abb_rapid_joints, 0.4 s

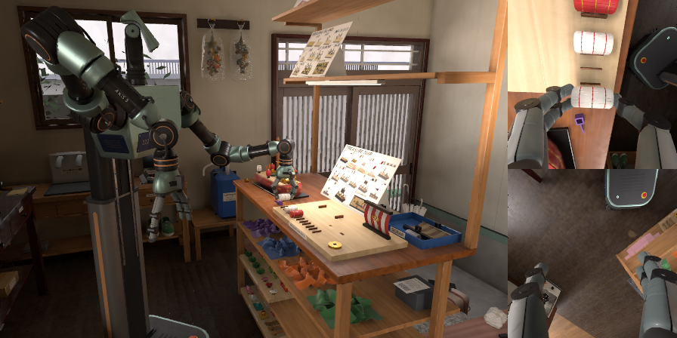R joints -28 137 122 116 -43 -58, 411 -362 242, 0 0 -100, 0 100 0, 126, tips 0 -75 146, 12 74 147, -12 74 147. L joints 16 35 86 36 -105 39, 479 442 80, -3 -3 -100, -75 -66 4, 51, tips 0 34 145, 12 -34 147, -12 -34 147. Torso joints 761. Base. Camera 920 -1077 593, -35 91 -24, 93 36 -1
T_ROB_R: MoveAbsJ [-28.0,136.6,121.8,116.1,-42.5,-57.6], vmax, fine, tool0;
T_ROB_R: g_MoveTo 126.1;
T_ROB_R: Set_thumb [0.0,-74.9,145.6];
T_ROB_R: Set_index [11.5,73.6,146.7];
T_ROB_R: Set_middle [-11.5,73.7,146.7];
T_ROB_L: MoveAbsJ [16.3,34.9,86.4,36.1,-105.1,39.3], vmax, fine, tool0;
T_ROB_L: g_MoveTo 51.3;
T_ROB_L: Set_thumb [0.0,34.4,145.4];
T_ROB_L: Set_index [11.5,-34.0,146.7];
T_ROB_L: Set_middle [-11.5,-34.0,146.7];
Set_torso [760.6];
Set_base [0.0,0.0,0.0];

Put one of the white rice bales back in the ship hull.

T_ROB_R: MoveAbsJ [-28.1,136.6,121.7,116.2,-42.5,-57.7], vmax, fine, tool0;
T_ROB_L: MoveAbsJ [11.4,52.1,87.3,56.8,-106.0,41.4], vmax, fine, tool0;
T_ROB_L: g_MoveTo 36.5;
T_ROB_L: Set_thumb [0.0,23.9,143.2];
T_ROB_L: Set_index [11.5,-25.3,145.5];
T_ROB_L: Set_middle [-11.5,-25.3,145.6];
Set_base [0.1,0.1,0.0];
